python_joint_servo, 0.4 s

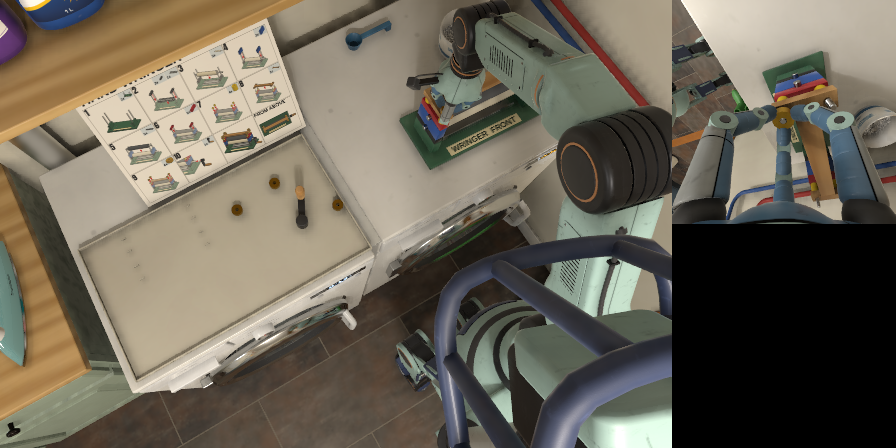R joints 14 17 99 2 56 36, 462 -116 198, 0 0 -100, 63 -78 0, 19, tips 0 -18 145, 15 8 145, -15 8 145. Torso joints 287. Base. Camera 125 349 1125, 25 -15 -96, -51 -86 0
arm.servo_j([0.249, 0.303, 1.732, 0.042, 0.985, 0.623])
arm.gripper.move(0.019)
arm.move_thumb(0.000, -0.018, 0.145)
arm.move_index(0.015, 0.008, 0.145)
arm.move_middle(-0.015, 0.008, 0.145)
torso.move(0.287)
base.move(0.000, 0.000, 0.000)

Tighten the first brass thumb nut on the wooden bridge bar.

arm.servo_j([0.247, 0.301, 1.728, 0.039, 0.990, 1.507])
arm.gripper.move(0.004)
arm.move_thumb(0.000, -0.001, 0.136)
arm.move_index(-0.007, -0.003, 0.130)
arm.move_middle(0.006, -0.006, 0.131)
